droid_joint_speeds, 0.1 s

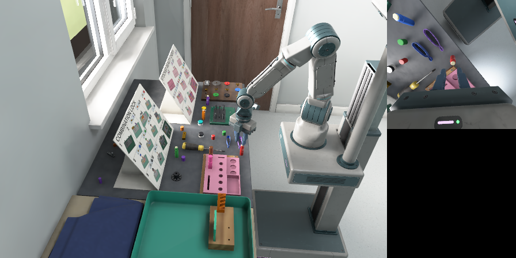R joints -64 17 -55 136 25 36 117, 382 84 92, 1 1 -100, -81 59 0, 27. Torso joints 470. Base. Camera 492 1189 1005, 7 -79 -61, -100 -9 0

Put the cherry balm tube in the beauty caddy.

[0.05, -0.07, 0.05, 0.10, -0.06, -0.05, -0.24, 0.76, 0.000, 0.000, 0.000, 0.00]
